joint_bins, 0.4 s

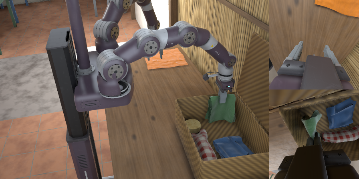R joints -11 66 11 58 1 46 13, 577 -86 187, -1 1 -100, -4 -100 -1, 7. L joints 46 46 29 79 0 26 45, 359 494 170, 0 -1 -100, 100 2 0, 75. Torso joints 885. Base. Camera 52 -1151 1011, 8 84 -54, 99 -14 -8

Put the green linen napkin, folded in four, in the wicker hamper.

128 134 127 123 128 128 128 17 128 128 128 128 128 128 128 202 128 128 128 128
